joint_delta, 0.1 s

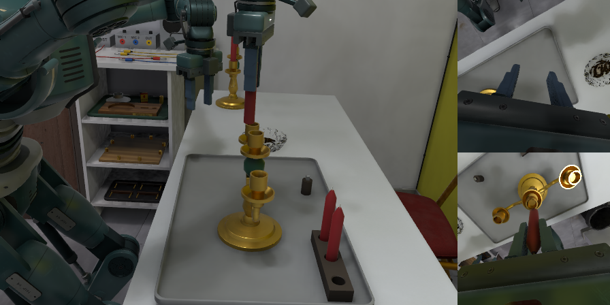R joints 124 40 -106 89 -65 98 66, 475 -212 320, 0 0 -100, -33 -94 0, 19. L joints 99 29 -89 111 -81 92 -143, 388 70 191, 0 0 -100, 71 70 0, 48. Torso joints 327. Base. Camera 372 -948 519, 8 91 -41, 100 -7 4

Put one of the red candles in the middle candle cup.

R488494497483491494487495 L500500500501500500500500 B500500500
